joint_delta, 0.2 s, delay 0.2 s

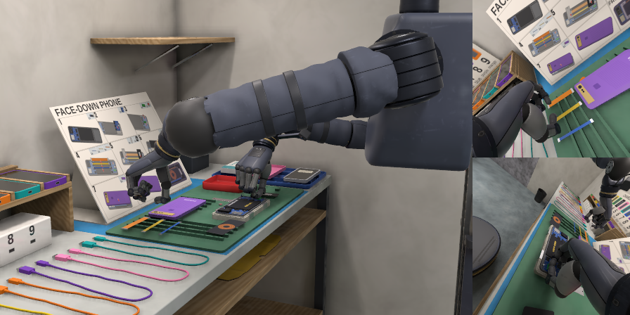R joints 6 48 -11 109 84 -76 -57, 415 -249 871, 2 7 -100, 22 97 8, 0, tips 17 40 105, 19 52 107, 6 43 73, -10 40 66, -22 39 59. L joints 74 21 -90 91 40 -69 71, 595 10 914, 0 0 -100, -99 15 0, 11, tips 18 -28 106, 18 -65 107, 6 -43 74, -10 -40 66, -21 -39 59. Torso joints 731. Base. Camera 54 1215 1291, 27 -94 -20, -96 -27 0

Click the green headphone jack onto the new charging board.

R498495495489495504490500t502507497i502491496m500500495r500500495l501501496 L500498500495502501498501t500500500i500500500m500500500r500500500l500500500 B500500500
